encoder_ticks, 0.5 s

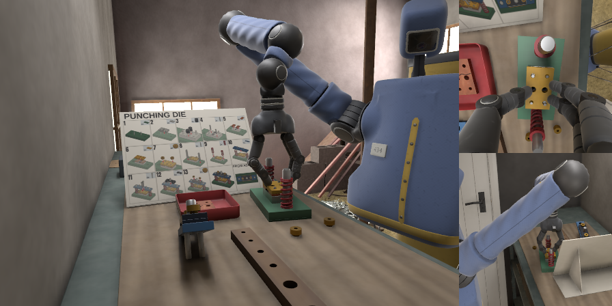R joints 135 26 -112 125 -65 33 27, 565 -36 87, -2 1 -100, -95 32 2, 30, tips 0 -18 176, 15 35 178, -15 35 178. Torso joints 457. Camera 1019 638 281, -43 -89 -15, -90 44 -3
3580,2338,779,3469,1303,2422,2357,30,0,-18,176,15,35,178,-15,35,178,457

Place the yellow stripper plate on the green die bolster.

3581,2339,780,3473,1302,2416,2361,55,0,-42,176,15,39,178,-15,39,178,457
